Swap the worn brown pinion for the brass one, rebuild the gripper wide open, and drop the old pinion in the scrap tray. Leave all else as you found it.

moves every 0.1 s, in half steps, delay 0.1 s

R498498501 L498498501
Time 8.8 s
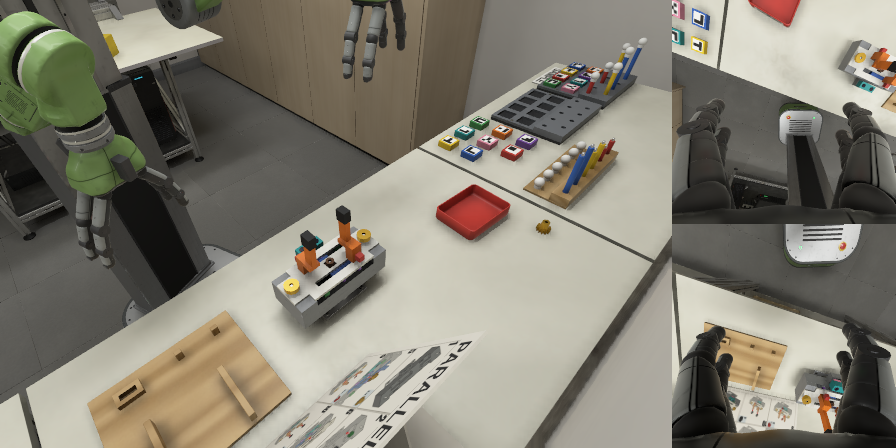C544 R415601355500600500548500588126t518426647i518574647m482574647r482426647e355566396 L512566421500600500452500412126t518574647i518426647m482426647r482574647e448530457

R507498501 L493510494
R522496502 L486526482
R540496524 L476550464e488534486
R556496557e516498496 L468572448e481546480
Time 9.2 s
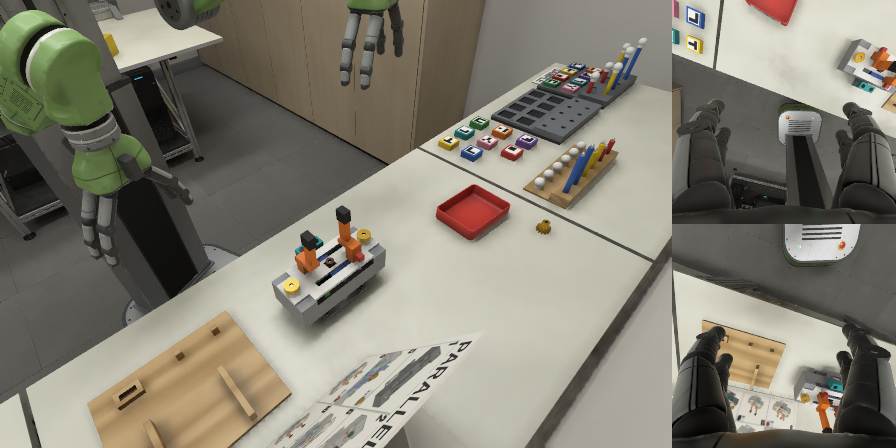C544 R419600356500600500548500588126t518426647i518574647m482574647r482426647e358565394 L509572417500600500452500412126t518574647i518426647m482426647r482574647e447534455

R561496585 L464578444
R561494596 L467568451
R559494601 L475548465
R559496601 L483532479
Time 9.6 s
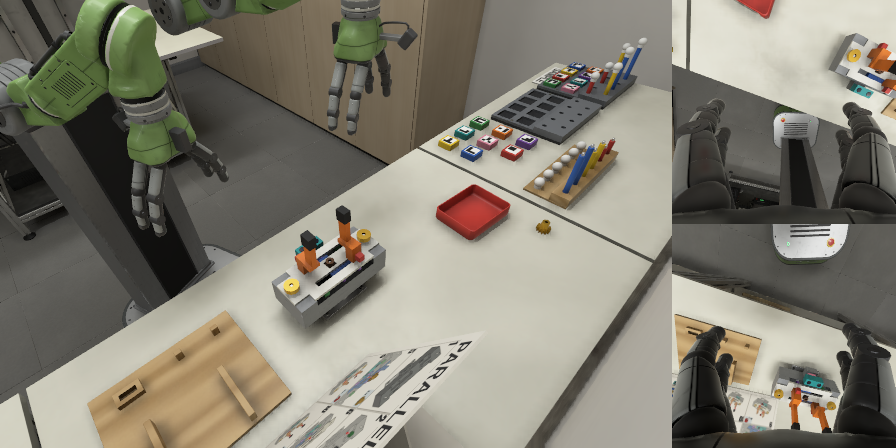C544 R432600374499600499548501588126t518426647i518574647m482574647r482426647e364565396 L503586407500600501452501412126t518574647i518426647m482426647r482574647e444543451

R559496599 L492516490497500499500
R556496594 L497506497
R549496581 L498500501
R539498568
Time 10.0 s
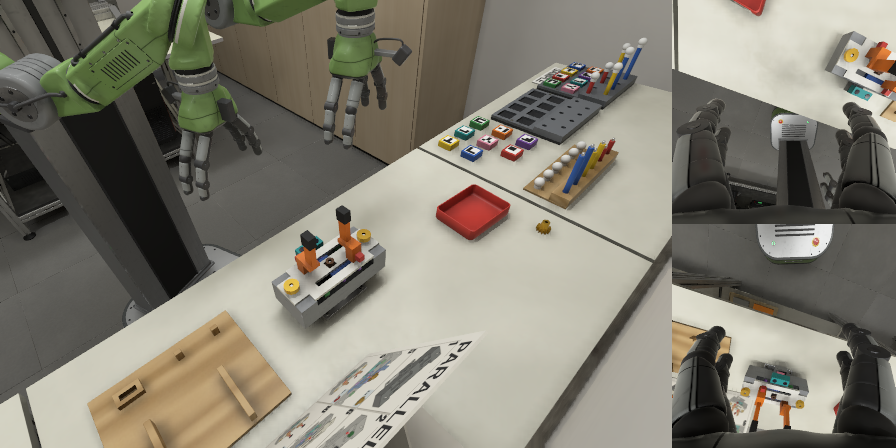C544 R444599392499600499548501588126t518426647i518574647m482574647r482426647e373564398 L502588405500600500453500412126t518574647i518426647m482426647r482574647e443546451

R527498549
R516498532
R507498517
hold
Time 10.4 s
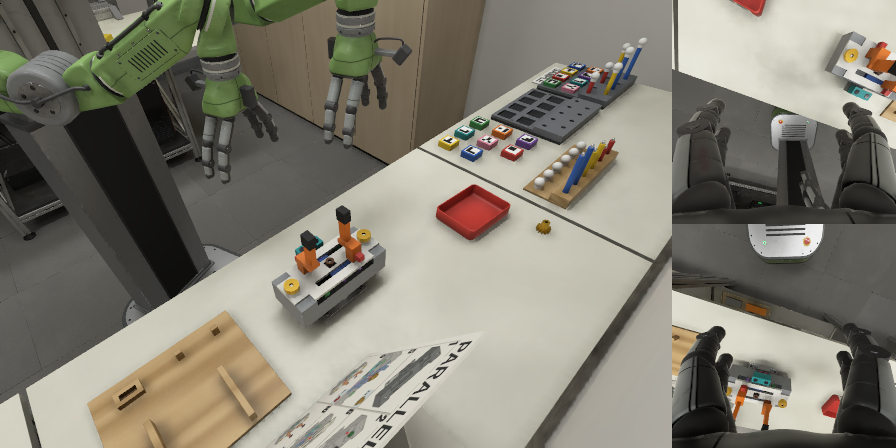C544 R449599400499600500548501588126t518426647i518574647m482574647r482426647e377564400 L502588405500600500452500412126t518574647i518426647m482426647r482574647e443546451

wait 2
R498498501
hold
L496498502
hold
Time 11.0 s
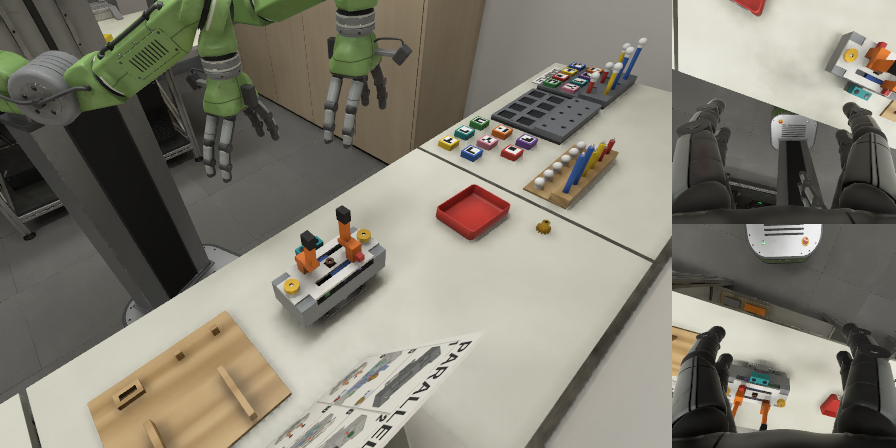C544 R449599400500600500548500588126t518426647i518574647m482574647r482426647e377564400 L502588405500600500452500412126t518574647i518426647m482426647r482574647e443546451

L496498502
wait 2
B501500499
B507503490
B518507475
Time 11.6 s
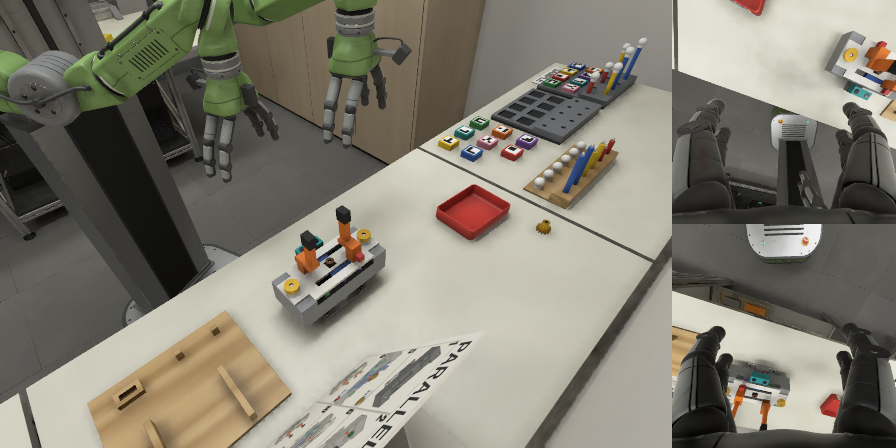C544 R449599399500600500548500588126t518426647i518574647m482574647r482426647e377564400 L502588404500600500452500412126t518574647i518426647m482426647r482574647e444546450

B530512459
B540515446
B547517437
B551517433
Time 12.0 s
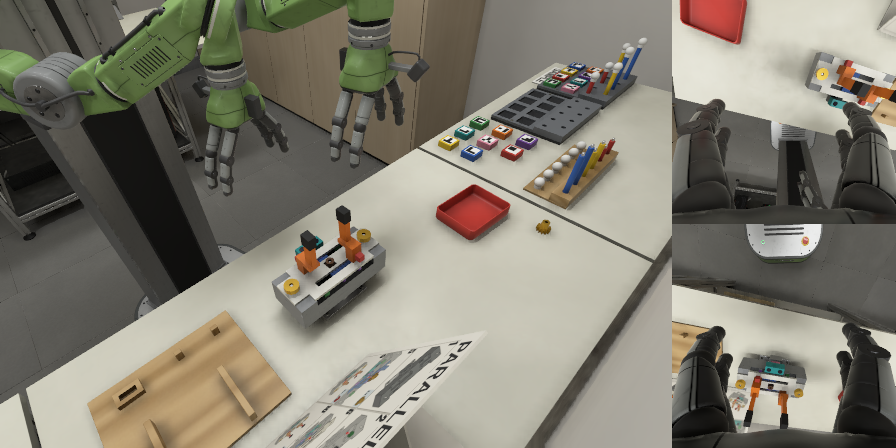C544 R456599384500600500560500580126t518426647i518574647m482574647r482426647e385564395 L510588381500600500440500420126t518574647i518426647m482426647r482574647e458546435

B550517434
B544516440
B535513451
B525509465
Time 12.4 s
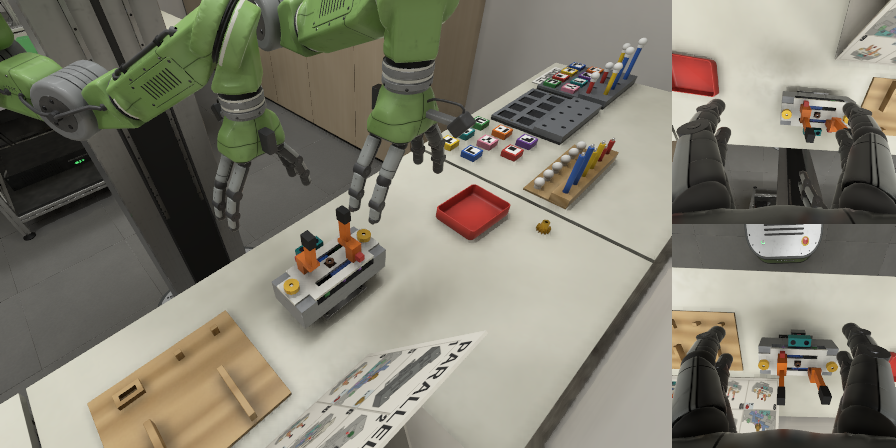C544 R463599363499600500573500568126t518426647i518574647m482574647r482426647e394564387 L515589352500600500427500432126t518574647i518426647m482426647r482574647e473546414

B513505482
hold
hold
hold
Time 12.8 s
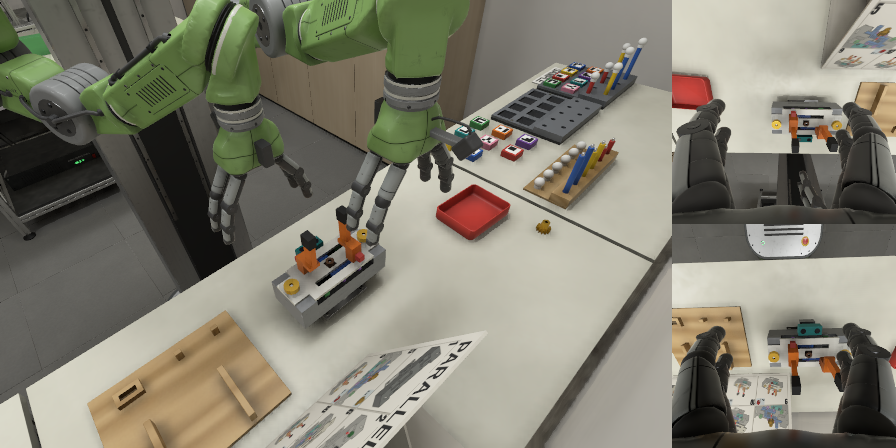C544 R463599360500600500575500566126t518426647i518574647m482574647r482426647e395564385 L514588347500600500425500434126t518574647i518426647m482426647r482574647e475546411

hold
hold
hold
hold
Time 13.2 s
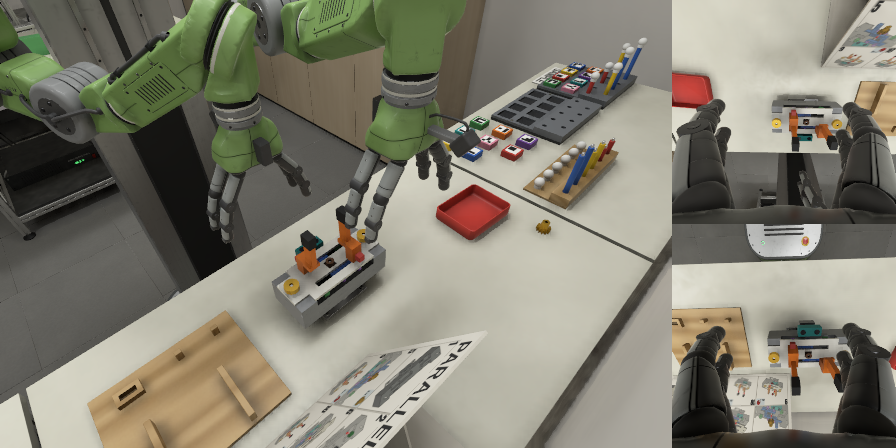C544 R463599360500600500575500566126t518426647i518574647m482574647r482426647e395564385 L515588347500600500425500434126t518574647i518426647m482426647r482574647e475545410

hold
hold
hold
R506512498t500504500i500496500m500496500r500504500 L493514503t500496500i500504500m500504500r500496500
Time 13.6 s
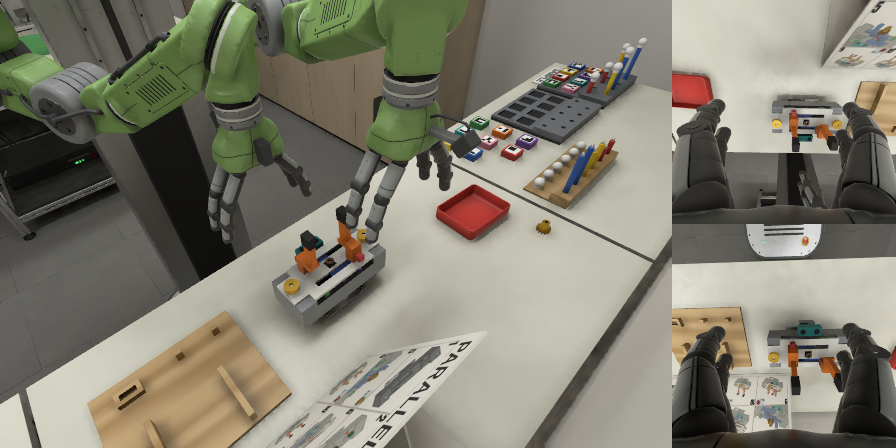C544 R463599360500600500575500566126t518426647i518574647m482574647r482426647e395564385 L515588347500600500425500434126t518574647i518426647m482426647r482574647e475546410

R514530496t500509500i500491500m500491500r500509500e509514496 L487534501t500490500i500510500m500510500r500490500
R523550493t500512500i500489500m500489500r500511500e516524496 L477562503t500488500i500512500m500512500r500488500e496520502
R529562492499498498500t500510500i500489500m500489500r500511500 L469580504t500490500i500511500m500511500r500489500
R527566493t500507500i500489500m500489500r500511500e517528495 L464586506t500493500i500511500m500511500r500489500
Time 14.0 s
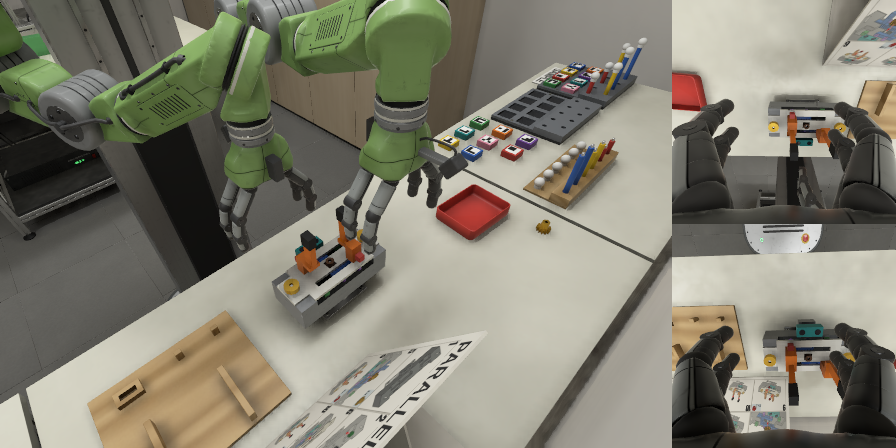C544 R467608359499600500575500566107t518439647i518561647m482561647r482439647e398569384 L511599347500600500425500434106t518561647i518439647m482439647r482561647e472551412

R522560495t500505500i500489500m500489500r500511500 L466582508t500495500i500511500m500511500r500489500
R514548496t500505500i500489500m500489500r500511500 L473572507500498500500t500495500i500511500m500511500r500489500
R507538495t500506500i500489500m500489500r500511500 L476564506t500494500i500511500m500511500r500489500
R502528495t500507500i500489500m500489500r500511500 L484552504t500493500i500511500m500511500r500489500
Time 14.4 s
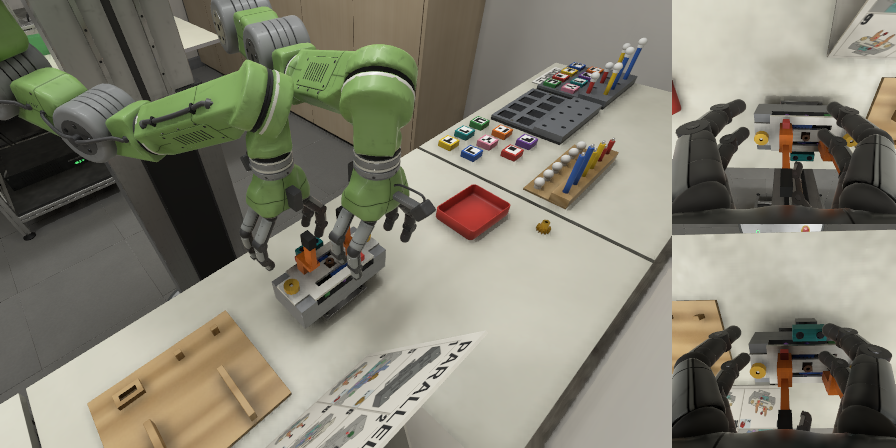C544 R471619358500600500574500567086t518446647i518548647m482548647r482452647e400573383 L505615348500600500425500433085t518554647i518452647m482452647r482548647e468561415

R501520497t500508500i500489500m500489500r500511500 L490542506t500492500i500511500m500511500r500489500
R500510500t500509500i500489500m500489500r500511500 L494528507t500491500i500512500m500512500r500488500
Rt500509500i500488500m500488500r500512500 L496520506t500491500i500512500m500512500r500488500
Rt500509500i500488500m500488500r500512500 L497508503t500491500i500512500m500512500r500488500
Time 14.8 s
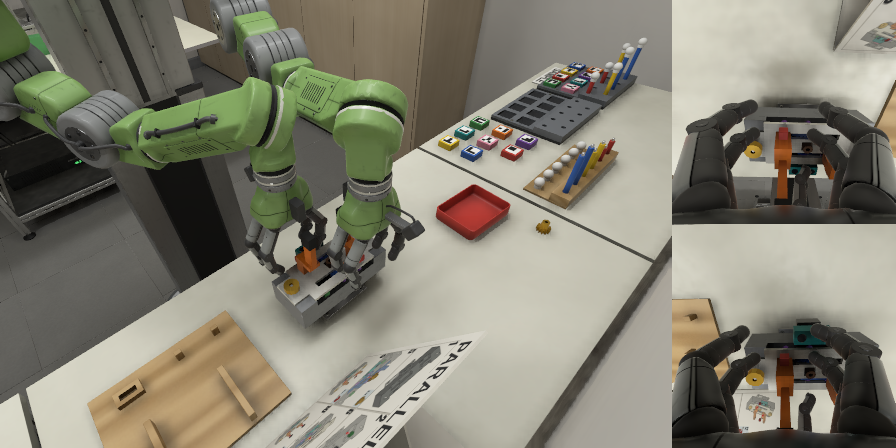C544 R471622357500600500574500567061t518457647i518534647m482534647r482466647e400575383 L504622349500600500425500433060t518543647i518466647m482466647r482534647e467565417

Rt500510500i500488500m500488500r500512500 Lt500490500i500512500m500512500r500488500
Rt500512499i500494499m500494499r500506499 Lt500488500i500506500m500506500r500494500
Rt500512499i500495499m500495499r500505499 Lt500488500i500504500m500504500r500496500
Rt500503499 Lt500497499i500503499m500503499r500497499
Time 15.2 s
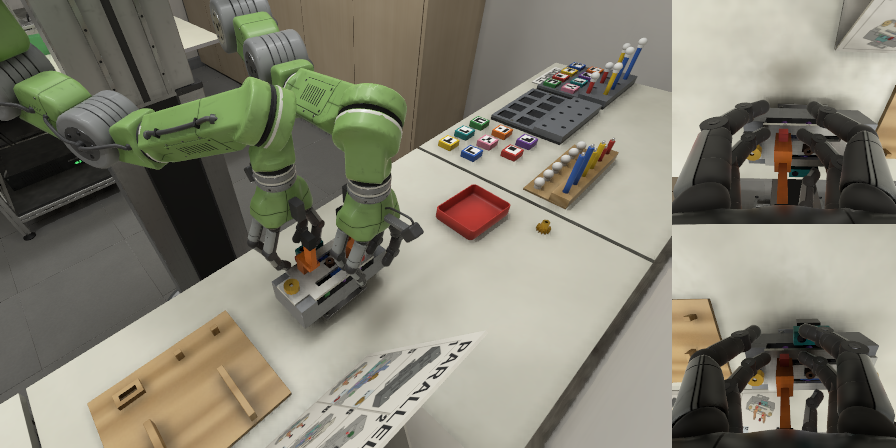C544 R471622357500600500574500567037t518471646i518524646m482524646r482476646e400575383 L504622349500600500425500433036t518529647i518476647m482476647r482524647e467565417

Rt500511497i500479494m500479494r500521494 Lt500488496i500520493m500520493r500480493
Rt500501500i500499500m500499500r500501500 Lt500497500i500501500m500501500r500499500
R496498502t500503501 Lt500497501
Rt500501502m500509503r500491503 Lm500491503r500509503
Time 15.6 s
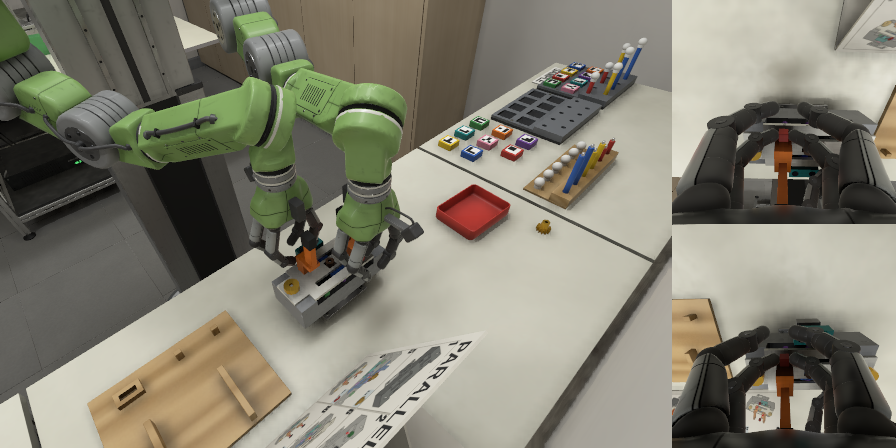C544 R471622357500600500574500567026t518476646i518518645m482518645r482482645e400575383 L504622349500600500425500433024t518523646i518482646m482482646r482518646e467565417

Rm500504501r500496501
hold
hold
Rt500505500i500496500m500495500r500505500 Lt500495500i500505500m500506500r500494500
hold
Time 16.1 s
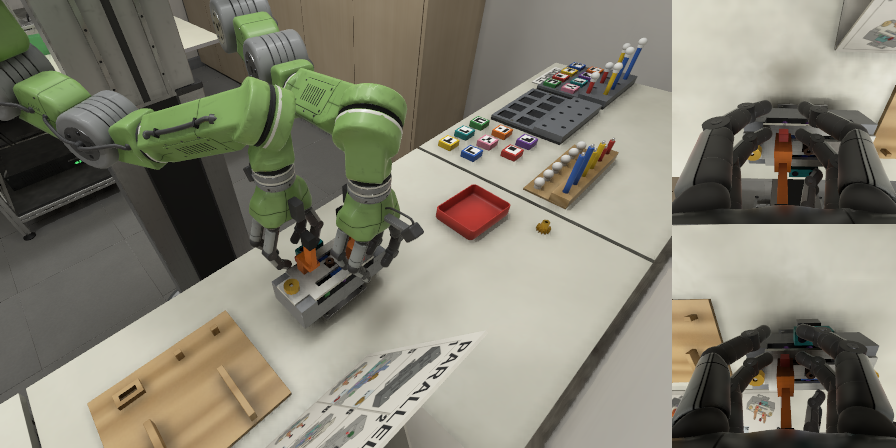C544 R471622357500600500574500567026t518479647i518521646m482521647r482479647e400575384 L504622349500600500425500433026t518521647i518479647m482479647r482521647e467565417

Rt500505500i500496500m500495500r500505500 Lt500495500i500505500m500506500r500494500
Rt500505500i500496500m500495500r500505500 Lt500495500i500505500m500506500r500494500
Rt500505500i500496500m500495500r500505500 Lt500495500i500505500m500506500r500494500
Rt500505500i500496500m500495500r500505500 Lt500495500i500505500m500506500r500494500
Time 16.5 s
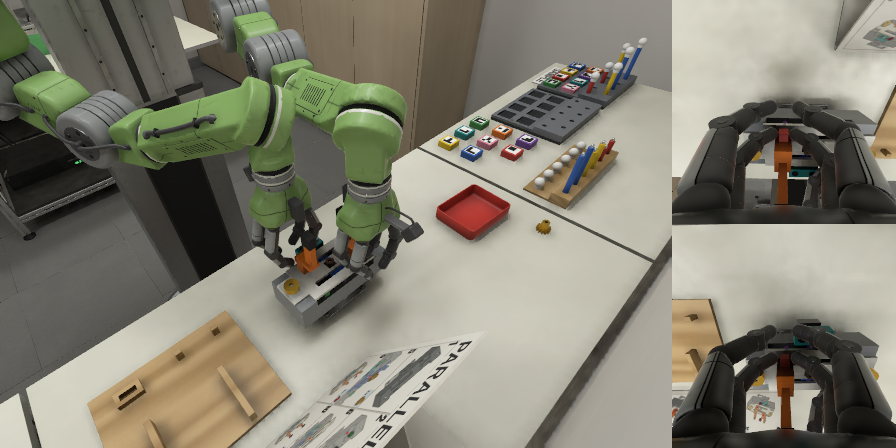C544 R471622357500600500574500567013t518487647i518516646m482514647r482486647e400575383 L504622349500600500425500433012t518514647i518486647m482487647r482513647e467565417

Rt500505500i500496500m500495500r500505500 Lt500495500i500505500m500503500r500497500
Rt500505500i500496501m500499500r500501500 Lt500495500i500505500m500501499r500499499
Rt500505500i500496501 Lt500495500i500506500
Rt500505500i500495500m500500499 Lt500495500i500506500
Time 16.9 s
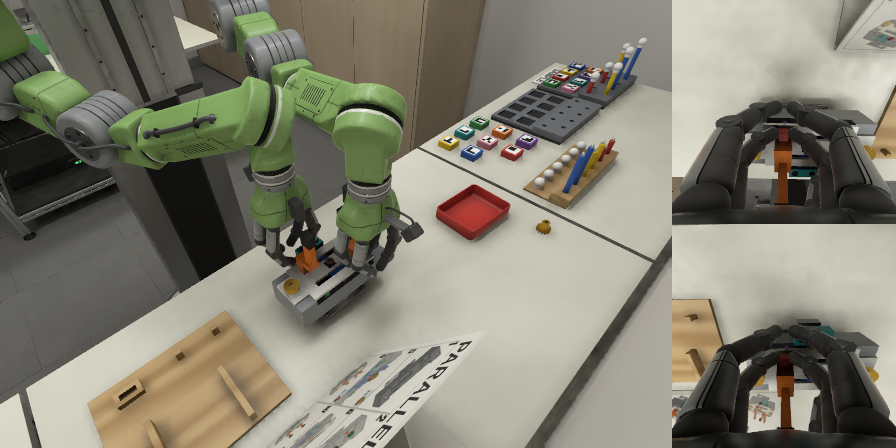C544 R471622357500600500574500567003t518493647i518511647m482513647r482487647e400575383 L504622349500600500425500433000t518508647i518492647m482487647r482513647e467565417

R496498506i500494500 L501498497t500498499i500504498m500507498r500493498
R488498514t500501499i500497499m500497499r500503499 L509498490t500492495i500513492m500517493r500483493
R482498518t500506497i500490495m500489496r500511496 L515498483t500498498i500504497m500508497r500492497
R479500522t500508496i500488494m500486495r500513495 L518498480t500499499i500502499r500494498
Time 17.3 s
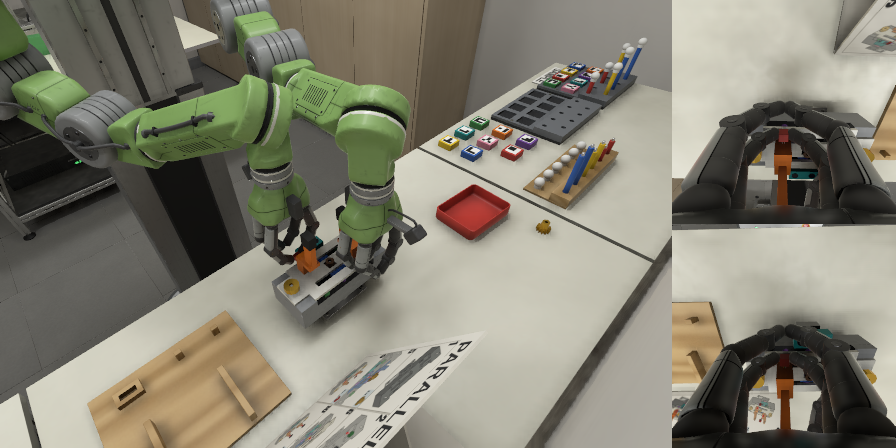C544 R469622359500600500574500567000t518495647i518508647m482512647r482488647e398575385 L506622347500600500425500433000t518506646i518494646m482488647r482512647e469564415

R470498528t500503499i500496498m500494498r500506498 L527498493
R456496534 L541496515i500503499m500507498
R446512537i500497498 L556494542
R443544541t500502498 L570492564
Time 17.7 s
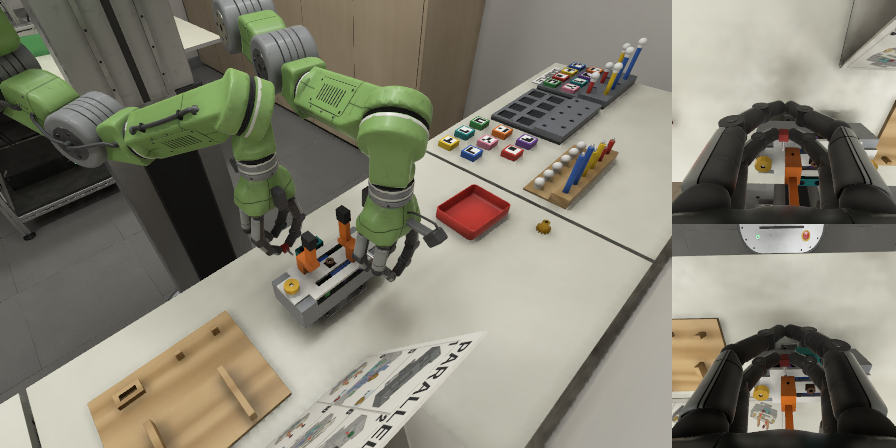C544 R462622365501600500574500567000t518495647i518508646m482512647r482488647e389577388 L514622349500600500425500433000t518507646i518494646m482488647r482512647e473563414

R450566536501502502500 L572498579
R463570526 L562510587499502498500
R476564516 L536530587
R484554509 L500550584
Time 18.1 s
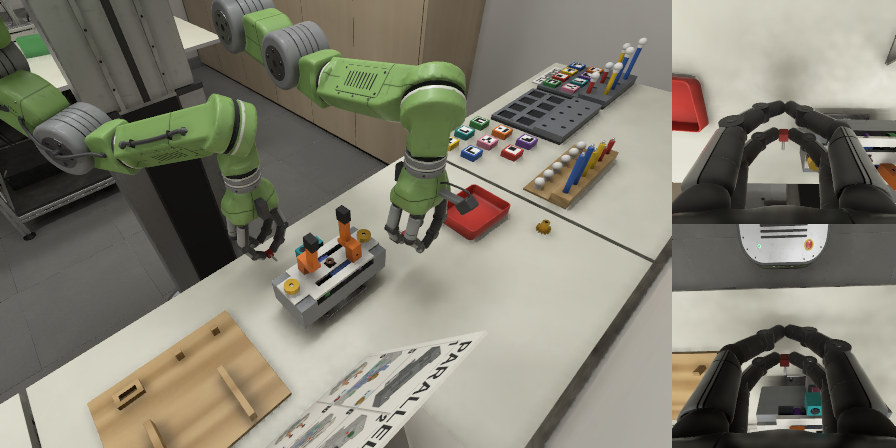C544 R454636371500600500575500566000t518495646i518508646m482512647r482488647e380584392 L527624366500600499425500434000t518507646i518494646m482488647r482512647e475566424

R491540504 L474562578
R494528502 L466558568
R496520502 L472552553
R498518501 L480548536
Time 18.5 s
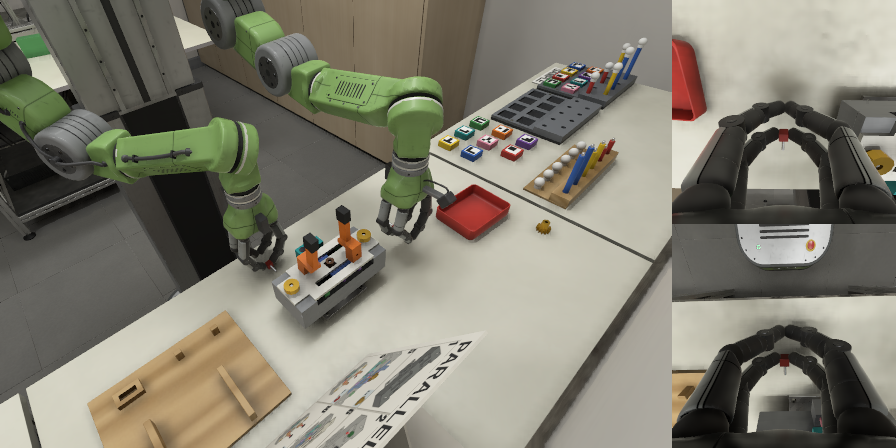C544 R453643372500600500575500566000t518495646i518508646m482512647r482488647e379587392 L521636380501600499425500434000t518507646i518494646m482488647r482512647e467574435

R500514500 L490542522
L495532509
L498524501
L500518500
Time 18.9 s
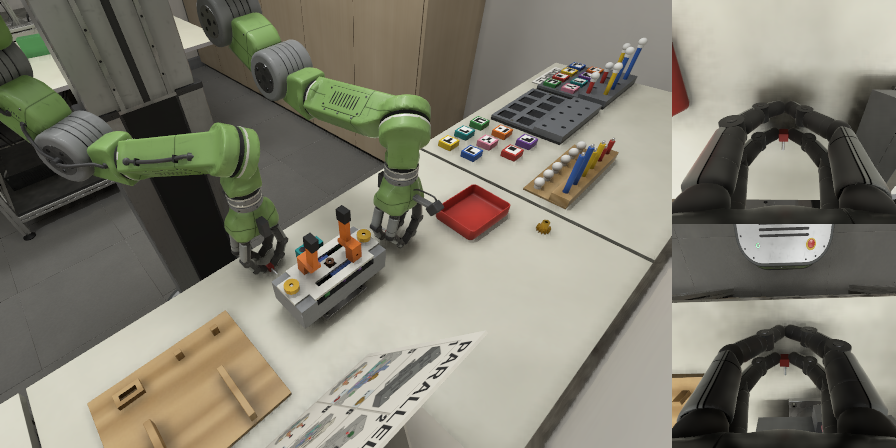C544 R453644372500600500575500566000t518495646i518508646m482512646r482488646e379587392 L520643382500600500425500434000t518507646i518494646m482488647r482512647e466577437

L500512500
L498508501
hold
hold
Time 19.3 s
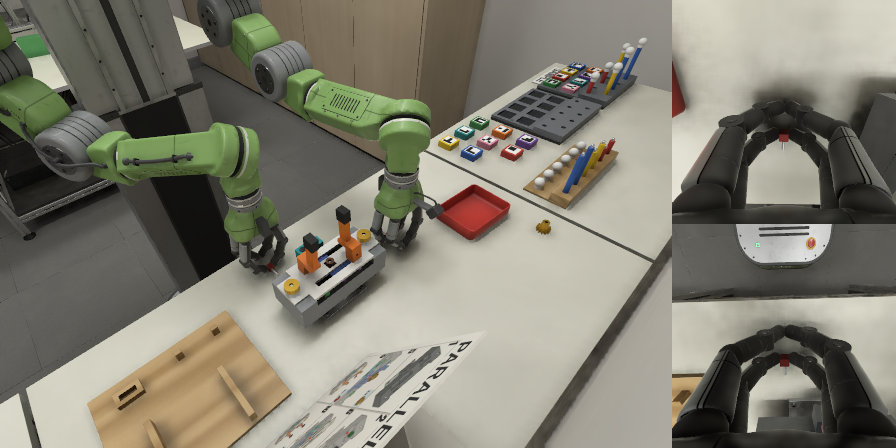C544 R453644372501600500575500566000t518495646i518508646m482512646r482488646e379587392 L520644382500600500425500434000t518507646i518494646m482488647r482512647e466577437

R498502501t500500499i500499499m500496498r500504498 L498506501t500500499i500501499m500505498r500495498
R498500501t500493500i500506500m500502499r500498499 L498504501t500506500i500494500m500498499r500501499
Rt500485501i500513501m500508500r500491500 L498502501t500513501i500486501m500491500r500508500
R498498501t500484501i500515501m500510500r500489500 L499500503t500514501i500484501m500489500r500511500
Rt500488501m500509501r500490501 L497498503m500489501r500511501
Rt500493500i500507500r500495500 Lt500506500i500492500m500491500r500509500
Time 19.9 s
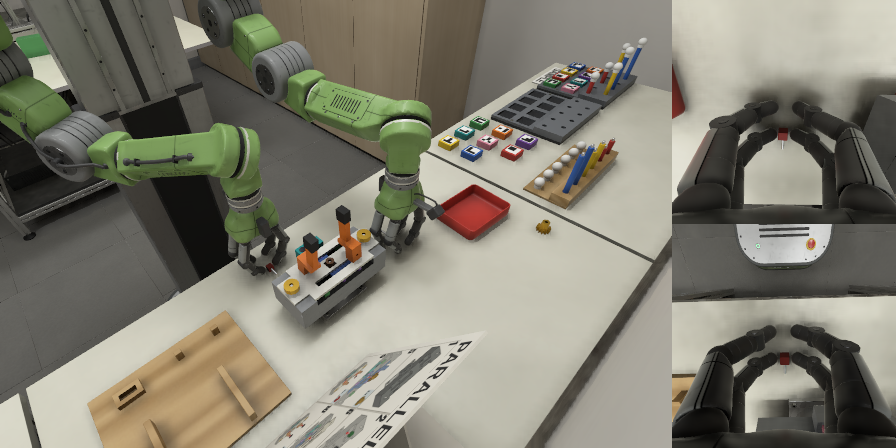C544 R453644372500600500575500566024t518480646i518520646m482520646r482480646e379587392 L521644382500600500425500434023t518520646i518481646m482481646r482519646e466577437

R498498501t500498500i500505500m500502500 Lt500502500i500495500
R498496501t500501500i500501500m500501500 L498496501i500499500m500496500r500504500
R498480501 L498484501t500499500m500500501r500500501
R500460500i500498500 L498466501m500502500r500498500
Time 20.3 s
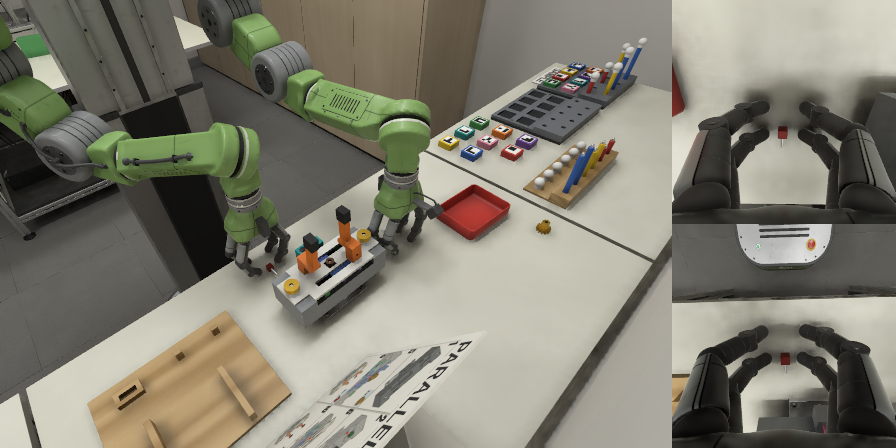C544 R453643372500600500575500566032t518477646i518525646m482523646r482477646e378587392 L520644382500600500425500434031t518524647i518476646m482474646r482526646e466577437

R508438492 L496444502m500503500r500497500
R516420482 L490424502
R527406471 L484410502
R537402465 L479402502
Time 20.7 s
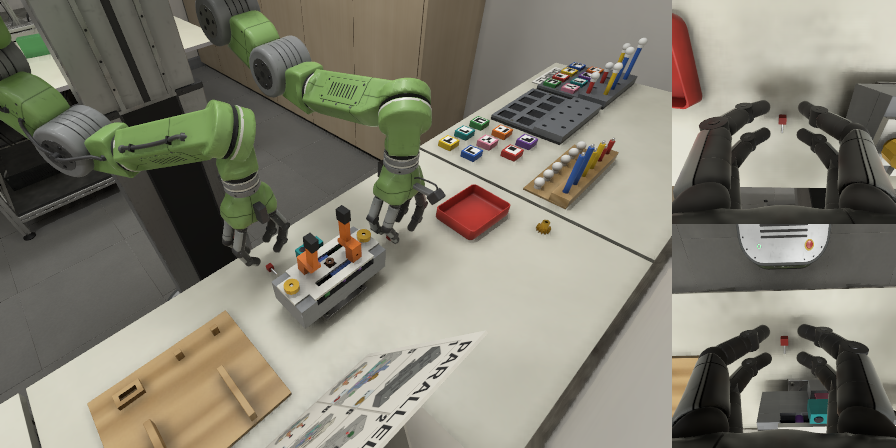C544 R455630369501600500575500566030t518477646i518523646m482523646r482477646e384581390 L519631383501600499425500434030t518523646i518477646m482476646r482524646e465573438

R546402459e564436476 L476398499e499478498
R551404455 L474398494
R556410453 L471406488
R559418449 L470416486
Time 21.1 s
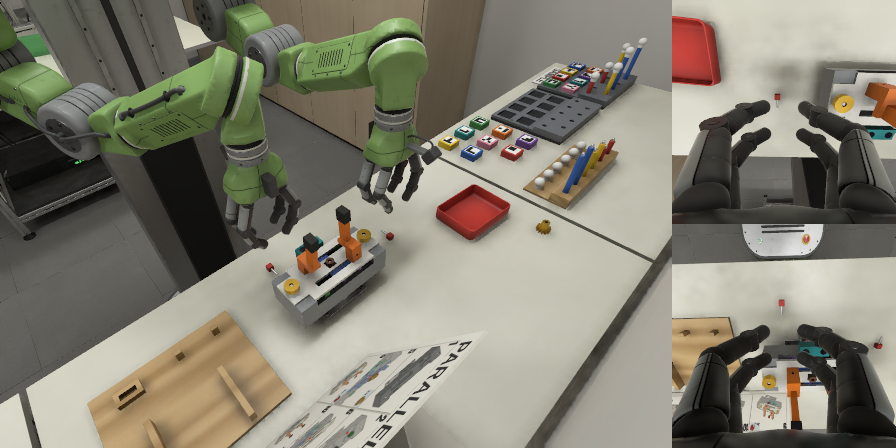C544 R465610360500600500575500566030t518477646i518523646m482523646r482477646e397568384 L515611382501600499425500434030t518523646i518477646m482477646r482523646e464566438

R563428448501500502500 L473430483
R560444447503498501500 L478446483
R555468449503498503500 L484464487
R546488455504498505500 L491476493
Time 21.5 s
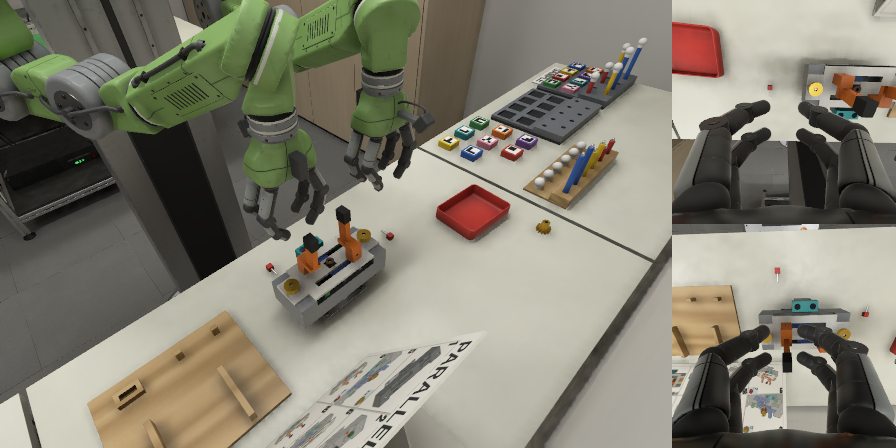C544 R478597349498600502574500567030t518477646i518523646m482523646r482477646e412556376 L510598379501600499425500434030t518523646i518477646m482477646r482523646e463559436

R532500467503500503500 L495488498
R518502482503500501500
R506502493
hold
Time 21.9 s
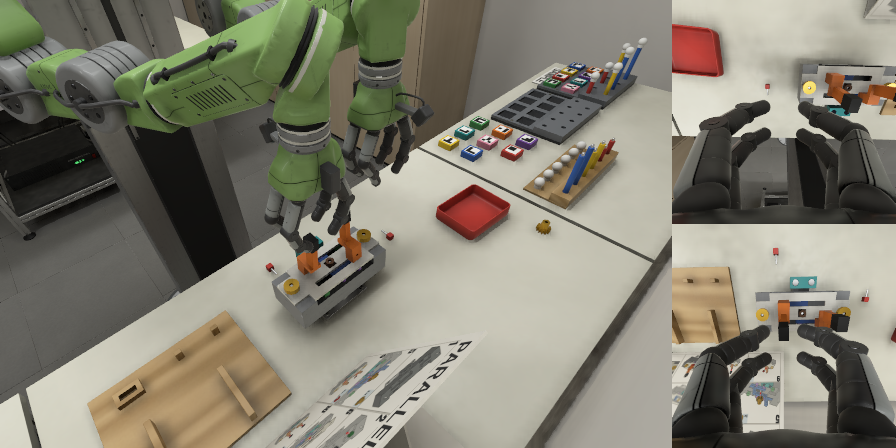C544 R484597343495600505574501567030t518477646i518523646m482523646r482477646e419553372 L510596378500600500425500434030t518523646i518477646m482477646r482523646e463558436

hold
hold
hold
hold
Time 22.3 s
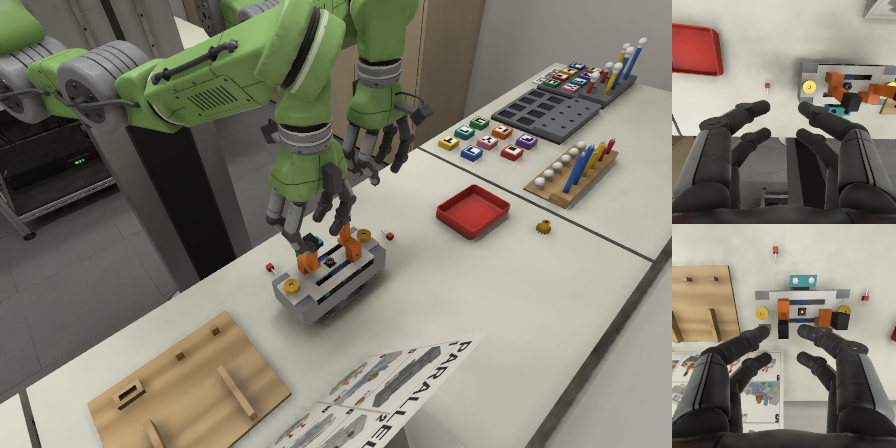C544 R484596343496600504574500567030t518477646i518523646m482523646r482477646e419553372 L509596378500600500425500434030t518523646i518477646m482477646r482523646e463558435

R497500499
R497502499 L497500499
hold
hold
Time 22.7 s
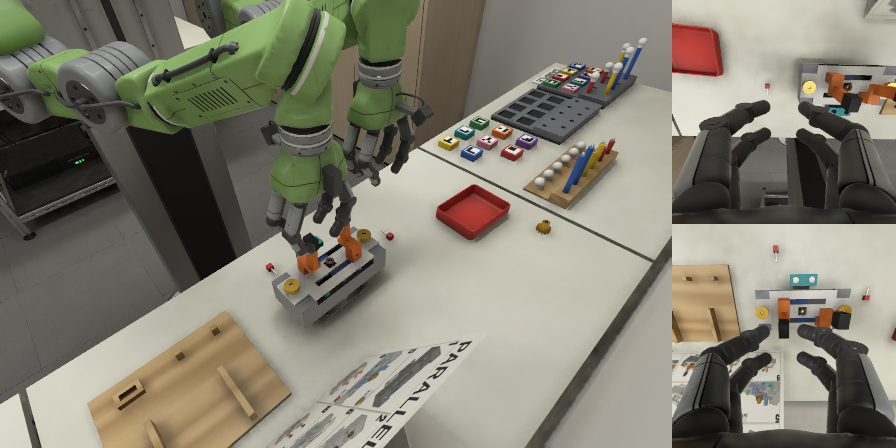C544 R484597343495600504574500567030t518477646i518523646m482523646r482477646e419554372 L509596378500600500425500434030t518523646i518477646m482477646r482523646e463558435

L496498502
hold
R498504501502500499500
R500518500505500502500e508500492
R499532498506500504500e511502491
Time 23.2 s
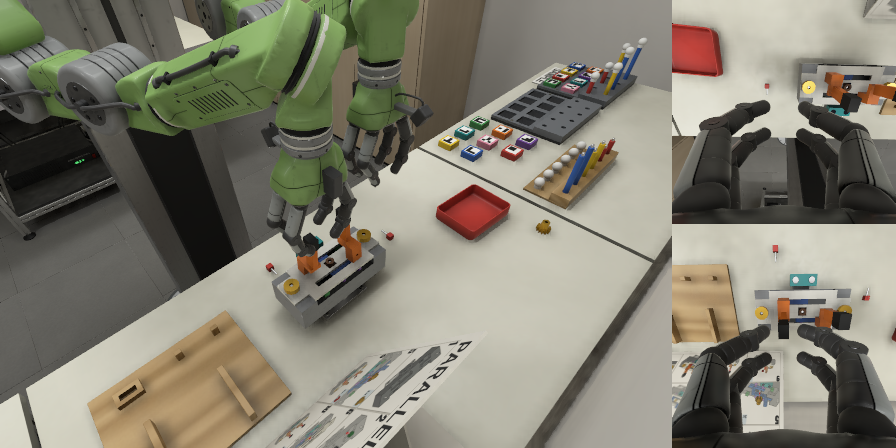C544 R484599343495600506574500567030t518477646i518523646m482523646r482477646e419554371 L509596378500600500425500434030t518523646i518477646m482477646r482523646e463558435

R499544498507500506500e510506492
R500546500
R497542503
R495532504500500500500
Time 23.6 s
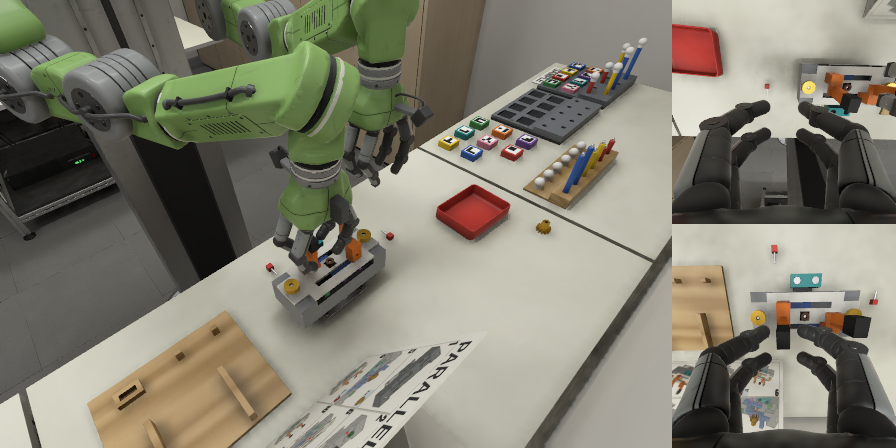C544 R485608343492599509574500567030t518477646i518523646m482523646r482477646e420557370 L509596378500600500425500434030t518523646i518477646m482477646r482523646e463558435

R495520504
R496510502
R496504502
hold
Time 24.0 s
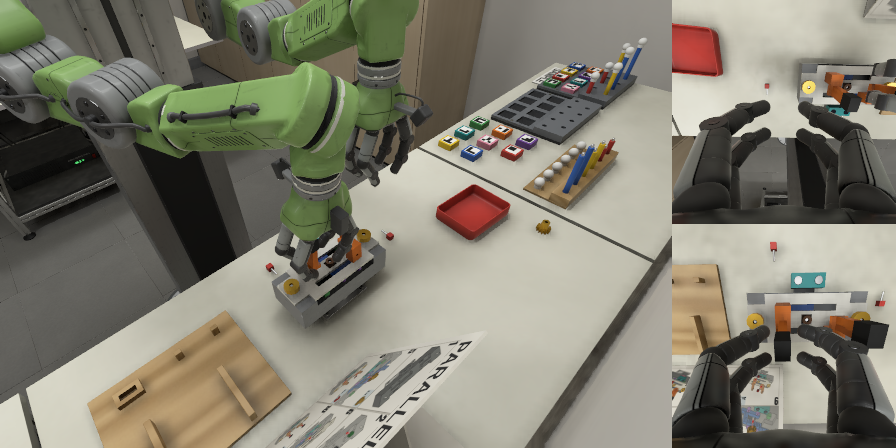C544 R484611343492599509574500567030t518477646i518523646m482523646r482477646e420559370 L509596378500600500425500434030t518523646i518477646m482477646r482523646e463558435

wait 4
R496496502
hold
hold
hold
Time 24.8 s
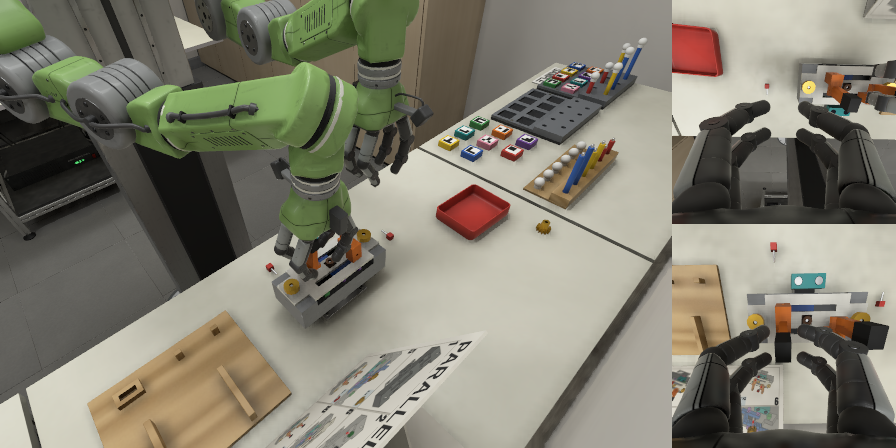C544 R484611343492599509574500567030t518477646i518523646m482523646r482477646e420559371 L509596378500600500425500434030t518523646i518477646m482477646r482523646e463558435

Rt500505500i500496500m500495500r500504500
R498498501
Rt500505500i500496500m500495500
Rt500505500i500496500m500495500r500504500
Rt500505500i500496500m500495500r500504500
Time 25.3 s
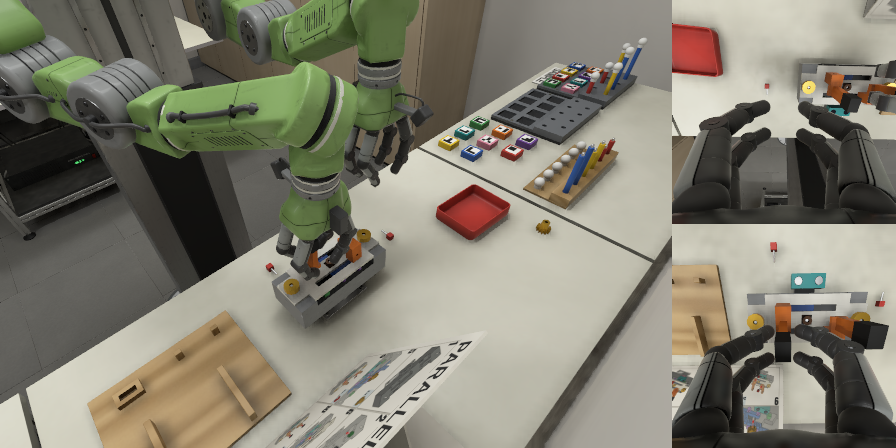C544 R484611343492599509574500567019t518484646i518518646m482517646r482481646e420558370 L509596378500600500425500434030t518523646i518477646m482477646r482523646e463558435

Rt500505500i500496500m500495500r500504500
Rt500505500i500496500m500495500r500504500
Rt500505500i500496500m500495500r500504500
Rt500505500i500496500m500495500r500504500
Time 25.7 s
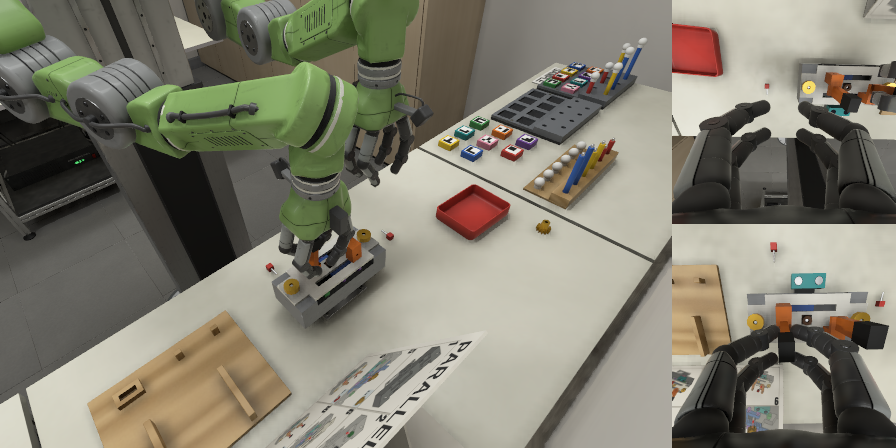C544 R484611343492599509574500567008t518490647i518514646m482511647r482486646e420558370 L509596378500600500425500434030t518523646i518477646m482477646r482523646e463558435

Rt500499500i500501500m500495500r500504500
Rm500495500r500504501
Rm500495500r500504501
Rm500497500r500505500
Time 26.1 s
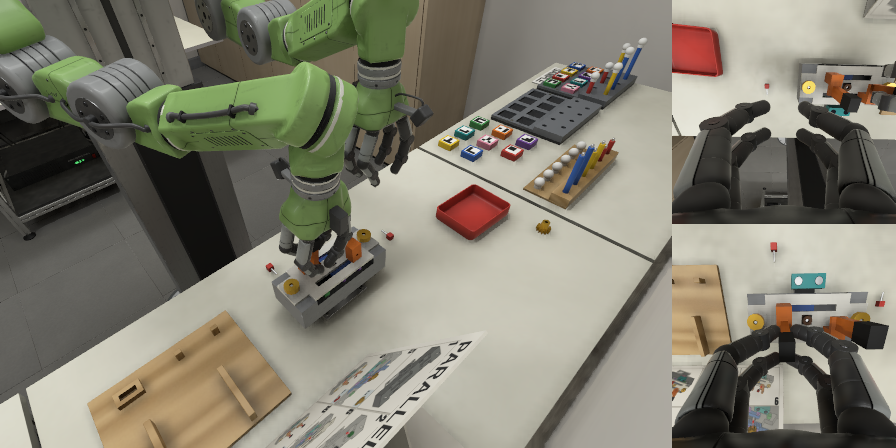C544 R484611343492599509574500567010t518489647i518515647m482506647r482490647e420558370 L509596378500600500425500434030t518523646i518477646m482477646r482523646e463558435

Rr500506500
Rt500509496i500488495m500488494r500512494
Rt500503500i500498500m500498499r500504499
R498490501t500502500i500498500m500495498r500506498
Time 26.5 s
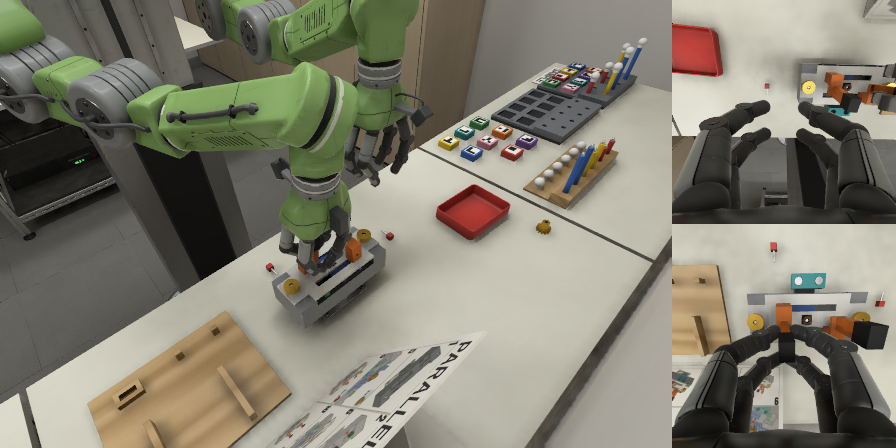C544 R484611343492599509574500567007t518491646i518513646m482505647r482493647e420558371 L509596378500600500425500434030t518523646i518477646m482477646r482523646e463558435

R499474498t500510495i500486494m500483491r500518491
R501458497t500518490i500473486m500472483r500529483
R501450497t500520488i500470483m500468479r500533479
R486454493497500499500r500532479
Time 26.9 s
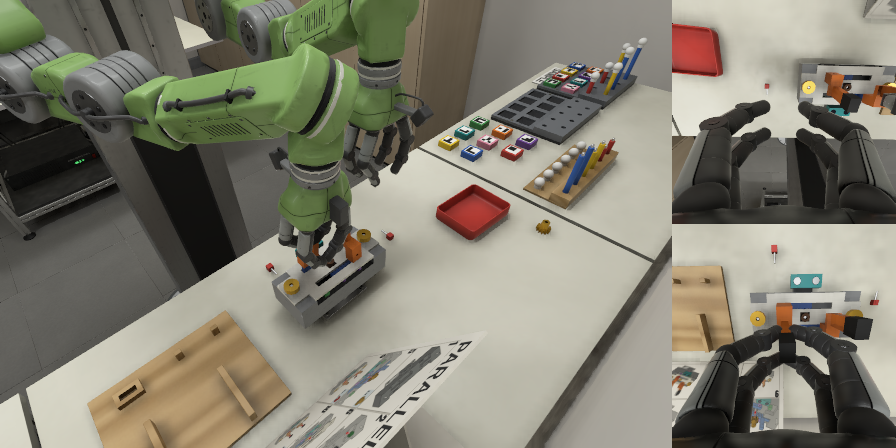C544 R484604343492599509574500567004t518492646i518512646m482504646r482494647e421554370 L509596378500600500425500434030t518523646i518477646m482477646r482523646e463558435

R460464486493500494500
R429480480492500492500
R407494474490502491500i500470483
R397508467490502491500e411522520 Le501502497
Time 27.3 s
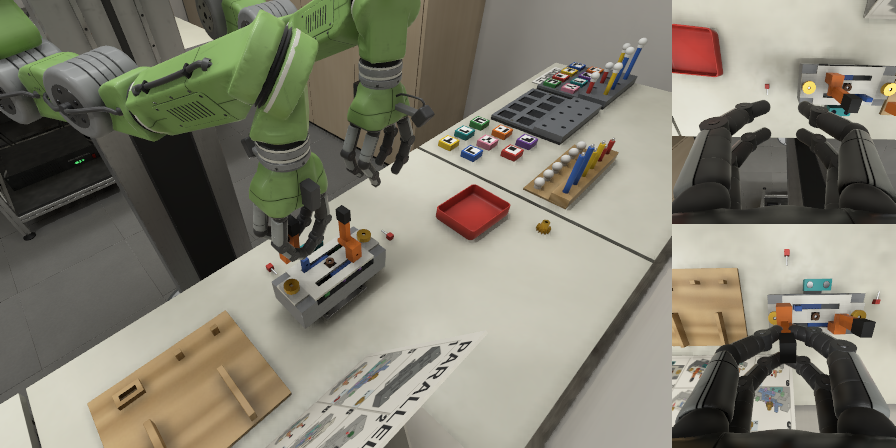C544 R473599339498600504574499567004t518492645i518512646m482504646r482495647e409556373 L509596378500600500425500434030t518523646i518477646m482477646r482523646e463558435

R398522458493500494500e422526515
R405532453497500497500e434528508
R412544450e448528504
R416544448e455522501 L493498494
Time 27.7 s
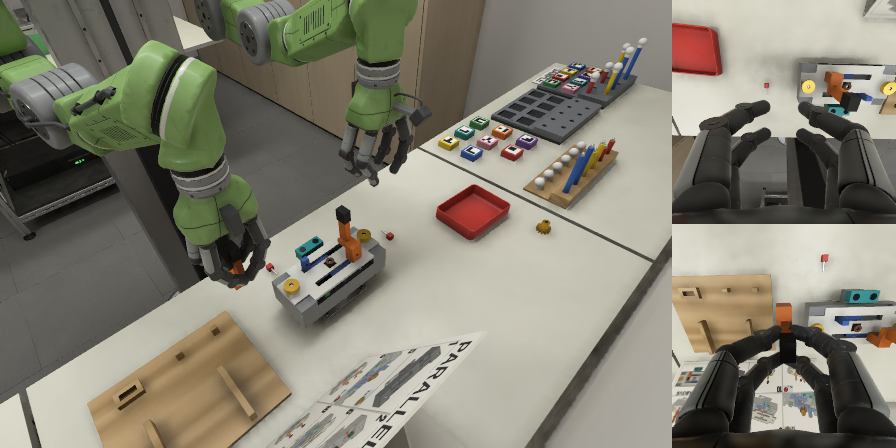C544 R453605329502600500575498567004t518492645i518512646m482504646r482495647e394562375 L509596378500600500425500434030t518523646i518477646m482477646r482523646e463558435

R417546450 L478500483
R417544452 L458500467499500498500
R421540455 L441500453497500497500
R433540465 L435500449497500497500
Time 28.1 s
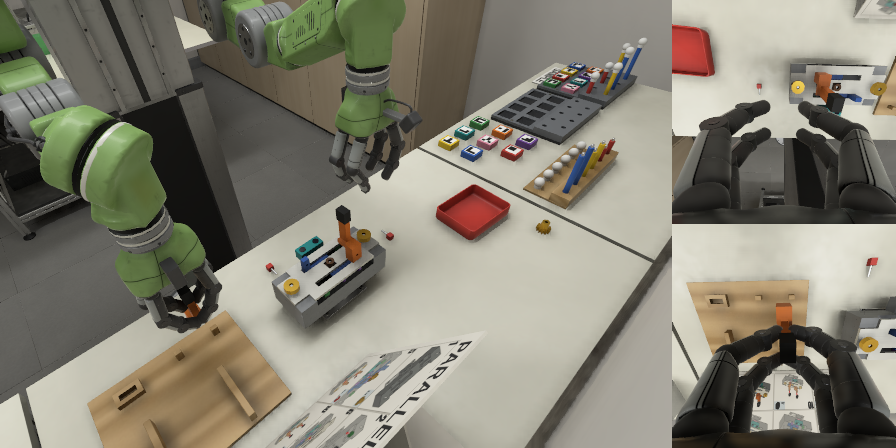C544 R437614319501600501575499567004t518492645i518512646m482504646r482495647e386566376 L502596371501600499425500434030t518523646i518477646m482477646r482523646e461559433

R455540475 L441502453497500497500
R474534485 L457500464
R489524494 L471502477
R498514501 L485500489
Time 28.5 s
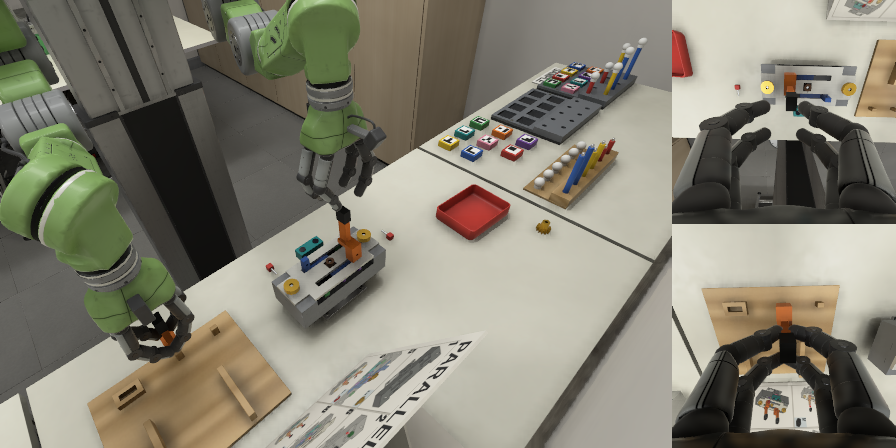C544 R430621315501600501575499567004t518492645i518512646m482504646r482495647e384570376 L492597363503600498425501434030t518523646i518477646m482477646r482523646e459561430

L493500499498500501500
R500500504
hold
hold
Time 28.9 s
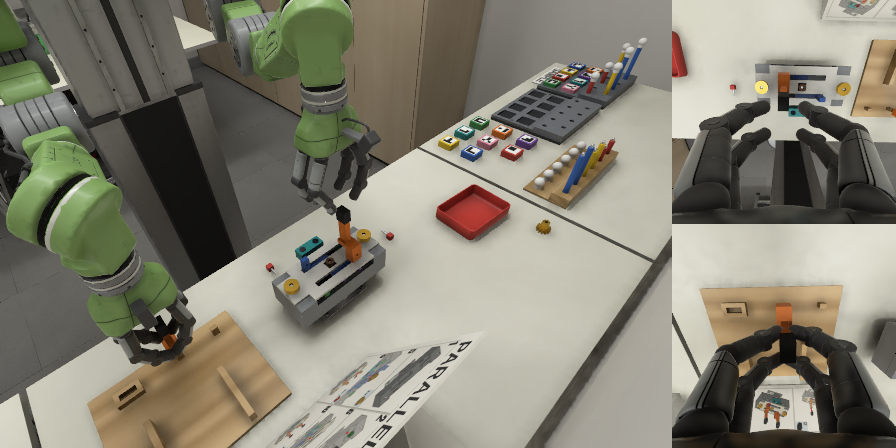C544 R430622316501600500575499567004t518492645i518512646m482504646r482495647e384570376 L491597363503600497425500434030t518523646i518477646m482477646r482523646e458561430

hold
hold
R503498501 L501498502
hold
hold
